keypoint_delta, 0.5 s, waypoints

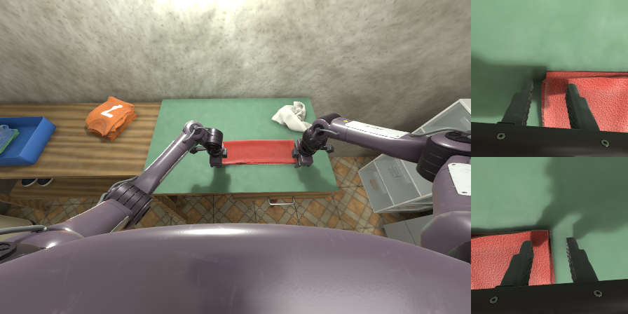R 285 727 391, 0 99 10, 0 10 -99, 38. L -81 727 389, 0 99 11, 0 -11 99, 38. Base. Head 0 60. Camera 759, 0 87 50, 100 0 0

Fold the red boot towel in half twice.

R500457498498499499504499500 L495455495501500500501500500 E500500
